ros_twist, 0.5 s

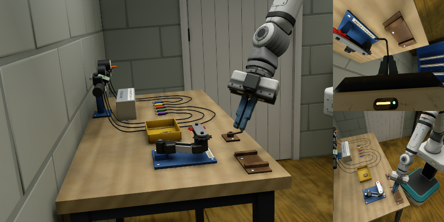R 648 128 99, 54 19 -82, -61 76 -23, 3. Camera 1099 828 352, -35 -91 -25, -93 37 -7

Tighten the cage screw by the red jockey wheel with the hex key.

twist: {linear: {x: 0.045, y: -0.038, z: 0.033}, angular: {x: 0.58, y: 0.12, z: -0.33}}
gripper: {position: 0.000}
